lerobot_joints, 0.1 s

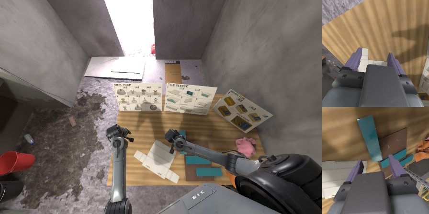R joints -8 19 -42 93 26 -99 49, 244 -208 143, -23 -33 -92, -49 -77 40, 76. L joints 5 -2 -17 85 20 -89 27, 447 147 203, 0 0 -100, 50 -87 0, 76. Torso joints 757. Base. Camera 213 -27 1047, 36 -18 -91, -45 -89 0
{"right_j1.pos": -7.8, "right_j2.pos": 18.9, "right_j3.pos": -41.9, "right_j4.pos": 93.1, "right_j5.pos": 25.6, "right_j6.pos": -98.6, "right_j7.pos": 49.3, "right_grip.pos": 81, "left_j1.pos": 4.6, "left_j2.pos": -1.8, "left_j3.pos": -16.9, "left_j4.pos": 84.8, "left_j5.pos": 20.1, "left_j6.pos": -89.5, "left_j7.pos": 27.0, "left_grip.pos": 81, "t1.pos": 756.6, "forward.pos": 0.0, "left.pos": 0.0, "turn_left.pos": 0.0}

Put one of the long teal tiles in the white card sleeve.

{"right_j1.pos": -7.8, "right_j2.pos": 18.8, "right_j3.pos": -41.9, "right_j4.pos": 93.1, "right_j5.pos": 25.6, "right_j6.pos": -98.5, "right_j7.pos": 49.3, "right_grip.pos": 81, "left_j1.pos": 4.7, "left_j2.pos": -1.6, "left_j3.pos": -17.0, "left_j4.pos": 84.7, "left_j5.pos": 20.1, "left_j6.pos": -89.6, "left_j7.pos": 27.0, "left_grip.pos": 81, "t1.pos": 756.6, "forward.pos": -0.9, "left.pos": -20.4, "turn_left.pos": 2.7}
